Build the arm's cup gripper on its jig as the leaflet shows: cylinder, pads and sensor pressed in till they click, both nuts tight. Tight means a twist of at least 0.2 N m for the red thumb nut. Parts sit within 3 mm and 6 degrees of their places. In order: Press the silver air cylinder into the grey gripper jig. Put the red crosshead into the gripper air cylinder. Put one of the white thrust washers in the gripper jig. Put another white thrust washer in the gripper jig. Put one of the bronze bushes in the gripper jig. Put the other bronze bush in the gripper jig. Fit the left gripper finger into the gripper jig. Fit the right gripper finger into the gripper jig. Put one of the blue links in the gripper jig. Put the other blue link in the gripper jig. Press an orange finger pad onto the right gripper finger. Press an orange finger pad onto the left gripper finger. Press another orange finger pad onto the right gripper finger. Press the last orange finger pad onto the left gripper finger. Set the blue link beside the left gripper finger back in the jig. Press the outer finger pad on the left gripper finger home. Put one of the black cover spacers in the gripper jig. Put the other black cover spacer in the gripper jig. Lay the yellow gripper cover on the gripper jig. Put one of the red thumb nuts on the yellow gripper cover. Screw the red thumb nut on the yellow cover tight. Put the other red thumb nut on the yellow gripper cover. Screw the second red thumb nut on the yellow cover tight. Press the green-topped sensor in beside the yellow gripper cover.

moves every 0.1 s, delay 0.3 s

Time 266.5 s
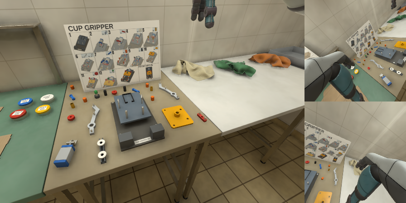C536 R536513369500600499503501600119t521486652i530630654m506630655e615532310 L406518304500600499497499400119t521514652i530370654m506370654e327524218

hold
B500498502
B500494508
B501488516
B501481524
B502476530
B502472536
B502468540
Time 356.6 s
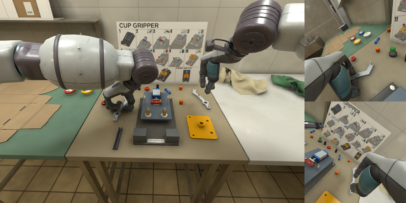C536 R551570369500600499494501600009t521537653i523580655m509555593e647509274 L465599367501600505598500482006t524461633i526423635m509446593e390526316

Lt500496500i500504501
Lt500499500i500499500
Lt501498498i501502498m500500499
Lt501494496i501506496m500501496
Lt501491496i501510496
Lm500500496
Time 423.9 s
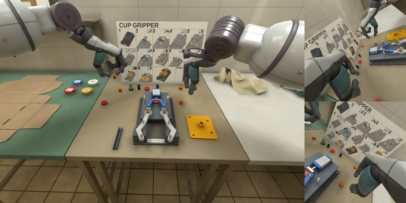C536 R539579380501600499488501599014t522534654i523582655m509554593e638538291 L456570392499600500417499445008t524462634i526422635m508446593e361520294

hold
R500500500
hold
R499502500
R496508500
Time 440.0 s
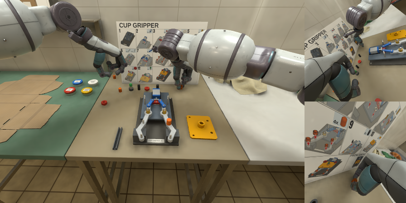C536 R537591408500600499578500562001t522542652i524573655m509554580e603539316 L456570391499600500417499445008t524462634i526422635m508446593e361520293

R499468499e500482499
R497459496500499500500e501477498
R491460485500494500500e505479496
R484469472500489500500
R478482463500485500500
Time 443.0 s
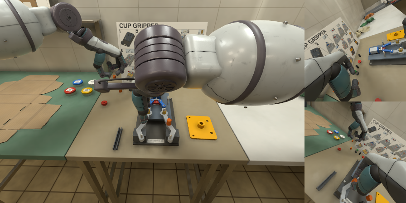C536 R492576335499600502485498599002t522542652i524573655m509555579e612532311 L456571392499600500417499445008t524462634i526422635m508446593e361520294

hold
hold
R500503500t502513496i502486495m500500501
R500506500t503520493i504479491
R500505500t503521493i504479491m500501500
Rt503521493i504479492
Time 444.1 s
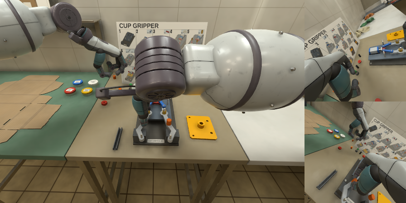C536 R492579335499600502485497599001t522542652i526571654m509556579e612534311 L456571392499600500417499445008t524462634i526422635m508446593e361520294

R500503500
R500506500
R500507500
R500508500t501511497i501489497
R500508500t502513496i502486495
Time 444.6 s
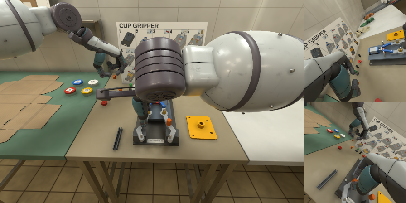C536 R492580335499600502485497599002t523542653i525572654m509556578e612535311 L456571392499600500417499445008t524462634i526422635m508446593e361520294

R500508501t502515495i503483494m500500501
Rt501517495i503481493
Rt501520493i503479492
Ri504478492
R500509501
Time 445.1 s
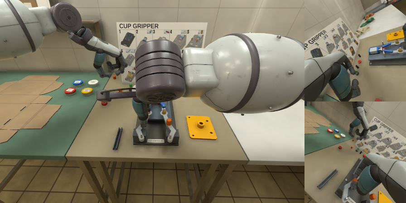C536 R492581335499600502485498599001t522543652i525572654m509556578e612536312 L456571392499600500417499445008t524462634i526422635m508446593e361521294

Rt502520493
hold
hold
R500506501
R501503501
R500499501
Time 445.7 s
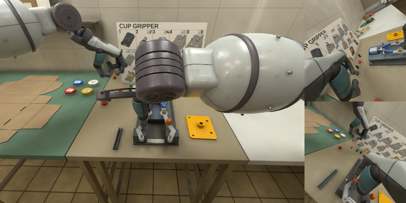C536 R492581335499600502485498599000t522544652i526572655m509556579e612536312 L456571392499600500417499445008t524462634i526422635m508446593e361521294

R500497501
R500496501t502517495i501482493m500500499
Rt502519494i501481492
R500499500t503521493i502479491
Rt503515496i502486495
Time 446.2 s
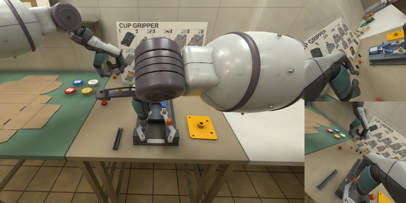C536 R492580335499600502485498599000t521543652i526571655m509556579e612535311 L456571392499600500417499445008t524462634i526422635m508446593e361520294

Rt503508498i501492498
hold
Ri501492497
hold
hold
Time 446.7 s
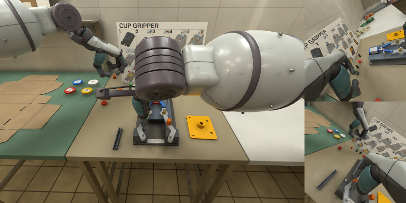C536 R492580335499600502485498599001t521542653i524572655m509556578e612535311 L456571392499600500417499445008t524462634i526422635m508446593e361520294

hold
hold
R500502500
R500504500
hold
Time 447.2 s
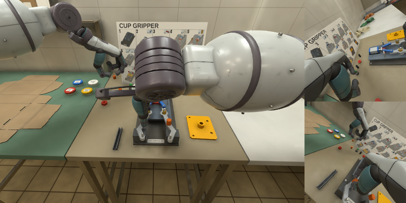C536 R492580335499600502485498599001t521542653i524572655m509556578e612535311 L456571392499600500417499445008t524462634i526422635m508446593e361520294

Rt501507498i501493498
Rt500502499i500498499
Rt500499500i500501500
hold
Rt500499500
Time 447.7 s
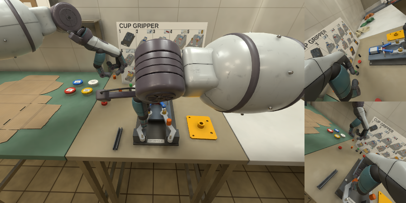C536 R492581335499600502485498599001t521542653i524572655m509556578e612536312 L456571392499600500417499445008t524462634i526422635m508446593e361520294

Ri500501500
Rt501497500i500503500
Rt501495500i499505500
Rt500496500m500500501
Rt500499500m500500502
Ri500501500m500500506
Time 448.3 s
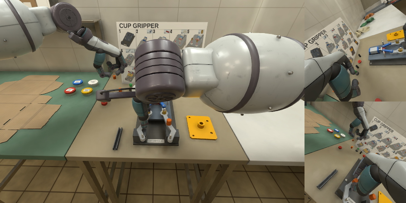C536 R492581335499600502485498599006t521539653i524576655m509556578e612536311 L456571392499600500417499445008t524462634i526422635m508446593e361520294

Rt500500501i500501500m500499511
Rm500500507
hold
Rm499500503
R500499500t501499500i500502500m499500503 L500499500
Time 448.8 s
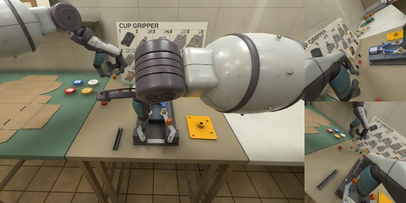C536 R492581335499600502485497599010t521536653i523579655m509555587e612536311 L456571392499600500417499445008t524462634i526422635m508446593e361520294

R500492501t501498500i500503500e500492500 L500492499
R499485504t500498500m500500502 L498484496500499500500
R493483515 L489482484500495500500
R487484529 L479485472500491500500e475497471
R481490541m500499501 L470492461500488500500
R477497548499500500500e476499512 L466498455500486500500
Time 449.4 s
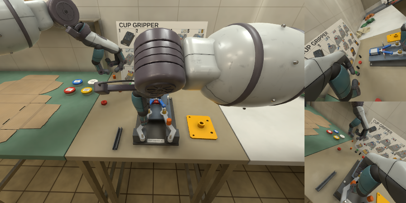C536 R492576336499600502485497599014t521534654i523582655m508555591e612533311 L456566390499600500417499444008t524462634i526422635m508446593e360519293

R477501551e475499512 L465500454499485500500
R478500552500500500500e473500512 L466499454499486500500
R478500552e472501512 L469499457499487500500
R478502551e469502512 L473500462499488500500
R478501552501500500500e468500511 L480500473499491500500
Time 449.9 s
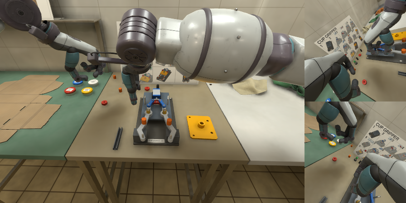C536 R481573360500600500485500599014t521534654i523583655m508554593e601531317 L439563368499600500434500425008t524462634i526422635m508446593e344519271

R478501552e468502510 L487500483499494500500
R478501552500500501500e465503510 L494501492
R478504550e464503509 L498501498
R482512542e469506507
R487521530e477511505
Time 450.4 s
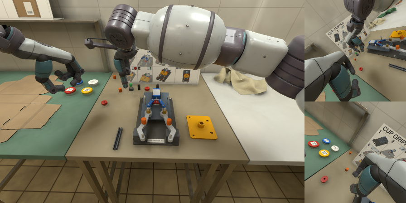C536 R469573388501600499485501599014t521534654i523583655m508554593e584531323 L428563352500600500448500415008t524462634i526422635m508446593e334524251

R493522516
R498518506
R501511501
R501504500
hold
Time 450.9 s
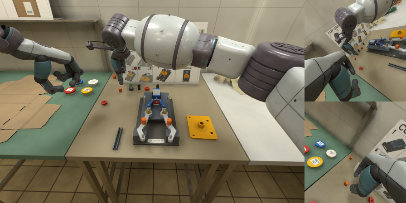C536 R462581404500600498485502599014t521534654i523583655m508554593e570535326 L428563352500600499448499415008t524462634i526422635m508446593e334524251

hold
R496507499
R493514499
R492519499500500499500 L500500500
R494520499
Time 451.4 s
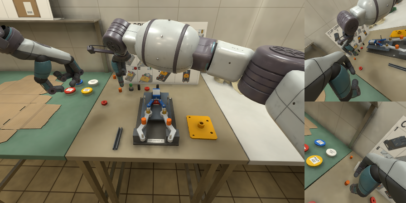C536 R462583404500600499485501599014t521534654i523583655m508554593e570537327 L428563352500600499447499415008t524462634i526422635m508446593e334524251

R496517499e496506501
R498512500e499503500
R500506500
hold
R500501500
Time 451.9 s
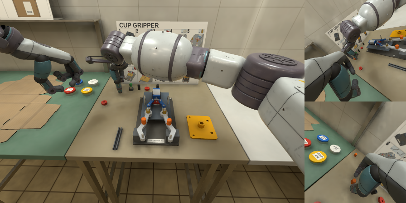C536 R459592404501600499485501599014t521534654i523583655m508554593e567541327 L428563352499600499447499415008t524462634i526422635m508446593e334524251

Rt500503500i499499500
Rt500506500i500495500
hold
Rt500505500i501495500
Rt500505500i501495500
Rt500505500i500495500
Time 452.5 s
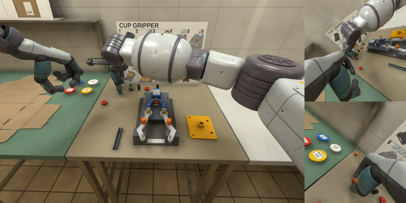C536 R459593404501600499485501599010t521537654i523581655m508554593e567542327 L428563352500600499447499415008t524462634i526422635m508446593e334524251

Rt500505500i500495500
Rt500503499i500497499
Rt501506498i501494498m500500497
Rt501510497i501491497m500499496
Rm500500496
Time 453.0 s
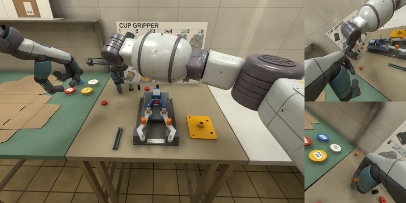C536 R459593404501600499485501599001t521543654i524575655m508554593e567542327 L428563352500600499447499415008t524462634i526422635m508446593e334524251

Rt501510497i502490497m500500496
Rm500500496
Rm500500496
hold
Ri501490497m500500496
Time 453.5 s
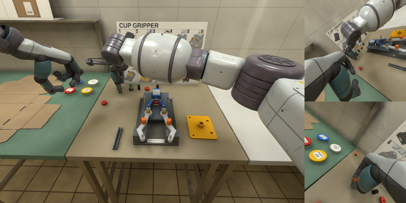C536 R459593404501600499485501599000t521544653i524574655m508554588e567542327 L428563352500600499447499415008t524462634i526422635m508446593e334524251

R500497500
R500494500m500500496
R500491500
R500488499m500501498
R499484500
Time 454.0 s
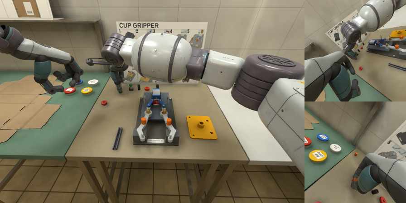C536 R459593404501600499485501599000t521544653i524574655m509554582e567541327 L428563352500600499447499415008t524462634i526422635m508446593e334524251

R500479499
R502470496e504482499
R507464490e507478499
R515468478e521483496
R521478466e531489494
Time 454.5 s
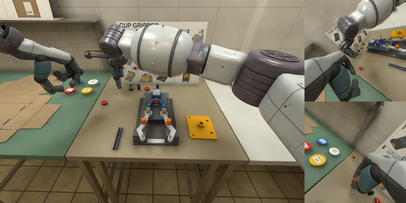C536 R459586403501600499485501599000t521544653i524574655m509555579e567538327 L428563352500600499447499415008t524462634i526422635m508446593e334524251

R526489460e536493492
R528497458
R528501457
R527502456
R527501457e533498488
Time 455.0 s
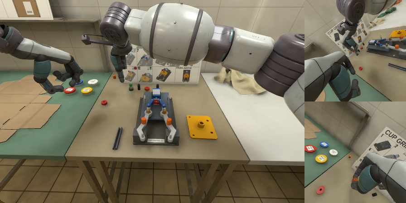C536 R467572390500600500485500599000t521544653i524574655m509555579e580530324 L428563352500600499447499415008t524462634i526422635m508446593e333524251

R528500457e532496487
R528500456e531497486
R528501456e531499485
R528500457
R527501457
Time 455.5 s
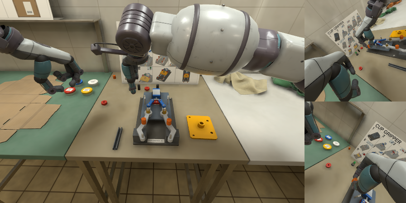C536 R482571367500600501485499599000t521544653i524574655m509555579e599530318 L428563352500600499447499415008t524462634i526422635m508446593e334524251

R527501457
R527501457e528497482
R528500457e526496481
R528500457t502509497e526497480
R526501459e523499481
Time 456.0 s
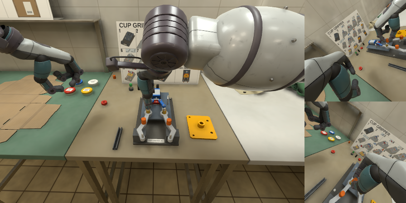C536 R497571344500600501485499599000t521544653i524574655m509555579e616531309 L428563352500600499447499415008t524462634i526422635m508446593e333524251

R523503464e521499482
R515508477
R507512489
R502510496
hold
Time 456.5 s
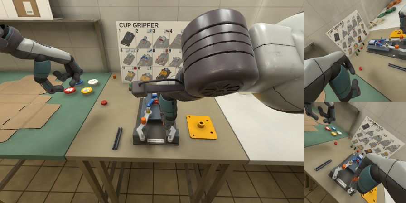C536 R512572321500600501485499599000t521546653i524572654m509555579e631530297 L428563352500600499447499415008t524462634i526422635m508446593e333524251

hold
R500500500
hold
R500501500501501500500
R500501500502501500500
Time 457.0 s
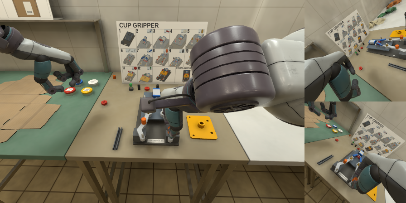C536 R513575319501600500485501599000t521546653i524572654m509555579e632532297 L428563352500600499447499415008t524462634i526422635m508446593e334524251

R500502500502500499500
R500502500
hold
hold
hold
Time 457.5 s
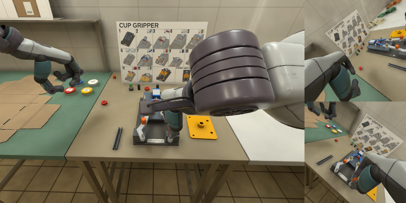C536 R513575319501600502486499599000t521546653i524572654m509555579e632532297 L428563352500600499447499415008t524462634i526422635m508446593e334524251

R500499500500506501500
R499499500500513501500
R499500500500517500500e479492516
R499500500500518499500e480480515
R499499500500518499500e479472513
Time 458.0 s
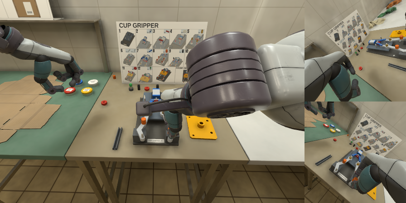C536 R513575319501600502492498600000t521546653i524572654m509555579e630532298 L428563352499600499447499415008t524462634i526422635m508446593e333524251

R499498500500518500500e478471511
R499500500500517500500e479471510
R499500501500517499500e479470508 Le500499500
R499500500500517499500e480469507
R500500500500515499500e482473505
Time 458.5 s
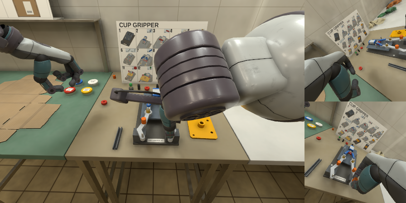C536 R513575319501600501525499597000t521546653i524572654m509555579e621522305 L428562352499600499447499415008t524462634i526422635m508446593e334524251

R500499500500508499500
hold
hold
R500500500500500500500
hold
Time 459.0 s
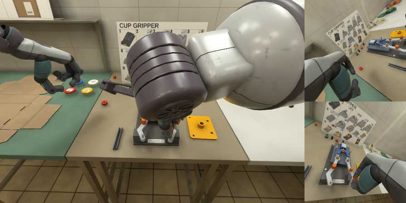C536 R513576319502600501546498589000t521545653i524573655m509555579e612509308 L428563352500600499447499415008t524462634i526422635m508446593e334524251

hold
R500501499501500500500e500492498
R501503498502500500500e499487497
R501505498502500500500e498490498
R500505499e498490498
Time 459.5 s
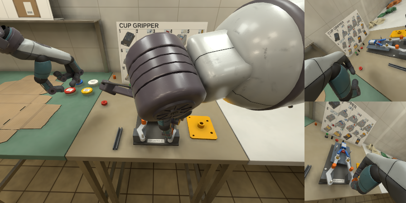C536 R512576319502600501547498588000t521544653i524574655m509555579e611509308 L428563352500600499447499415008t524462634i526422635m508446593e334524251

R500505500t502509498m500501500
hold
hold
hold
R500502500t503512496i502488496e499495499
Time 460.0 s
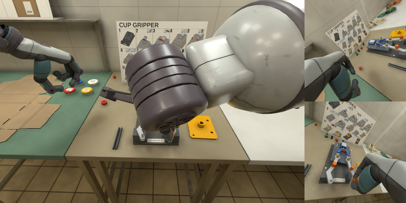C536 R513577318502600504547496588001t522544653i524574655m509556579e610504307 L428562352500600499447499415008t524462634i526422635m508446593e334524251

R500505500t503519494i503481493m500499501e498494499
R500504500t503523492i504477491e499495499
hold
Rm500501499
hold
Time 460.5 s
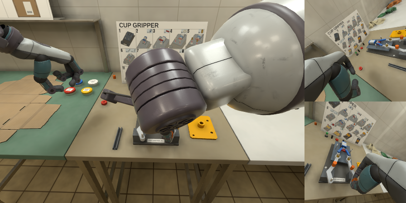C536 R513579318502600504547496588000t522544653i524573655m509555579e610503306 L428562352500600499447499415008t524462634i526422635m508446593e334524251

hold
R500503501
R500506502
R500507503
R500507503
R500508502
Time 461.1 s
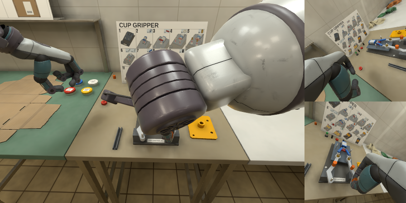C536 R513579318502600504547496588000t522545653i524573655m509556579e610503306 L428562352500600499447499415008t524462634i526422635m508446593e334524251

hold
Rt503524491
hold
hold
R500505500
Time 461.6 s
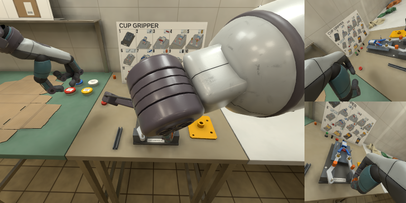C536 R513580320502600505547495588000t522544653i524573654m509556579e610504307 L428562352500600500447499415008t524462634i526422635m508446593e334524251

R500502499
R500498499
R500496498
R500496498
hold
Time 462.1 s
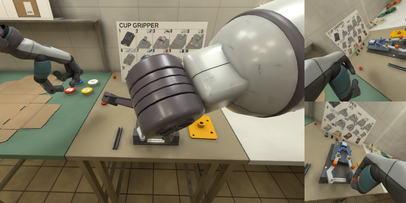C536 R513580319502600504547495588000t521545653i524573655m509556579e610503307 L428562352500600499447499415008t524462634i526422635m508446593e334524251

hold
hold
hold
hold
hold
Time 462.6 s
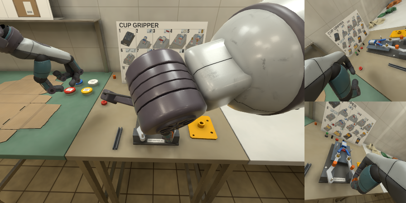C536 R513579318502600504547496588000t521545653i524573655m509556579e610503306 L428562352500600499447499415008t524462634i526422635m508446593e334524251

hold
R500502501
R500505502
R500507502
R500506502e499501501
R500508503e499501501
R500510503
hold
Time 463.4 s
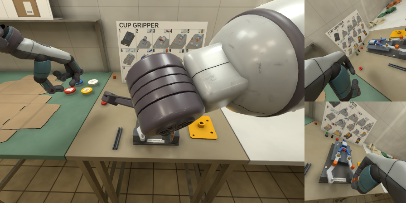C536 R513580319502600504547496588000t521544653i524573655m509556579e610504307 L428562352500600499447499415008t524462634i526422635m508446593e334524251

hold
R500508501
R500505500
R500503499
R501500498
R501498498
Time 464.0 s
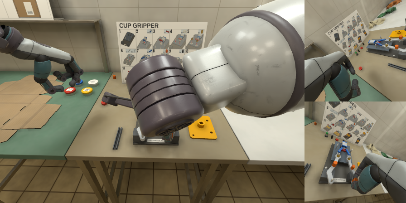C536 R513580320502600505547495588000t521544653i524573654m509556579e609503307 L428562352500600499447499415008t524462634i526422635m508446593e334524251

R500496498
hold
hold
hold
R500499500
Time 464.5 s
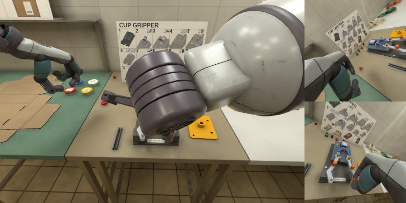C536 R513579318502600504547496588000t521544653i524573655m509556579e610503306 L428562352500600499447499415008t524462634i526422635m508446593e333524251

hold
hold
hold
R500503501
R500506502
R500507503
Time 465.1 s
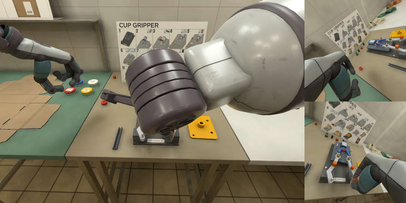C536 R513579318502600504547496588000t521544653i524573655m509556579e610502306 L428562352500600499447499415008t524462634i526422635m508446593e334524251

R500507503
R500509503
R501511503
R501512503
hold
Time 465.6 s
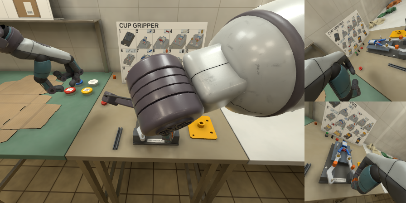C536 R513580320502600504547495588000t521544653i524573654m509556579e610504307 L428562352500600500447499415008t524462634i526422635m508446593e334524251

hold
R500511503
R500509501
R500506500
R500504499
R500501498e500496499
R500498497
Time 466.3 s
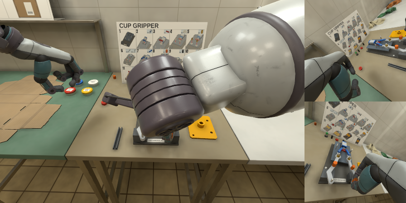C536 R513580320502600505547495588000t520544653i524572654m509556579e610504307 L428562352500600500447499415008t524462634i526422635m508446593e334524251

R500496498
hold
R500498500
hold
hold
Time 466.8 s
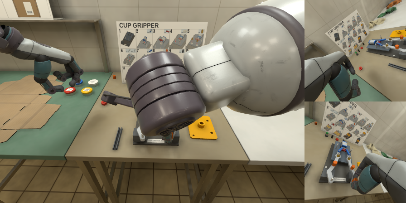C536 R513579318502600504547496588000t521544653i524573654m509556579e610502306 L428563352500600499447499415008t524462634i526422635m508446593e334524251

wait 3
R500503501
R500506502
R500508503
R500508503
R501510504
R501513504
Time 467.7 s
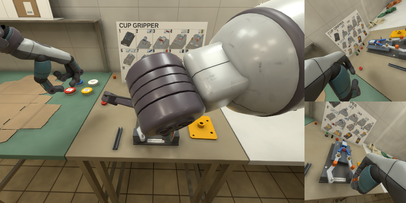C536 R513580319502600504547496588000t520544653i524572654m509556579e610503307 L428563352500600499447499415008t524462634i526422635m508446593e334524251

R500513504
R500513503
hold
hold
hold
